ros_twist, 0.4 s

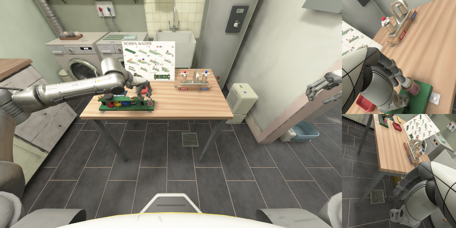R 492 -617 202, 0 0 -100, 57 82 0, 29, tips 15 28 134, 25 73 135, 7 73 135, -11 43 71. L 648 147 86, 2 -2 -100, -76 65 -2, 25, tips 15 -29 134, 25 -69 134, 6 -71 135, -11 -44 71. Base. Head 0 48. Camera 130 -3 513, 67 0 -74, 0 -100 0

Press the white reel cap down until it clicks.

right_twist: {linear: {x: 0.002, y: 0.001, z: 0.000}, angular: {x: 0.00, y: 0.00, z: 0.00}}
right_gripper: {position: 0.029}
right_thumb: {thumb_x: 0.000, thumb_y: 0.000, thumb_z: 0.000}
right_index: {index_x: 0.000, index_y: 0.000, index_z: 0.000}
right_middle: {middle_x: 0.000, middle_y: 0.000, middle_z: 0.000}
right_ring: {ring_x: 0.000, ring_y: 0.000, ring_z: 0.000}
left_twist: {linear: {x: 0.001, y: -0.001, z: 0.048}, angular: {x: 0.00, y: 0.00, z: 0.00}}
left_gripper: {position: 0.028}
left_thumb: {thumb_x: 0.000, thumb_y: 0.000, thumb_z: 0.000}
left_index: {index_x: 0.001, index_y: -0.003, index_z: 0.003}
left_middle: {middle_x: 0.000, middle_y: 0.000, middle_z: 0.000}
left_ring: {ring_x: 0.000, ring_y: 0.000, ring_z: 0.000}
cmd_vel: {linear: {x: 0.000, y: 0.000}, angular: {z: 0.000}}
head: {pan: 0.00, tilt: 0.00}
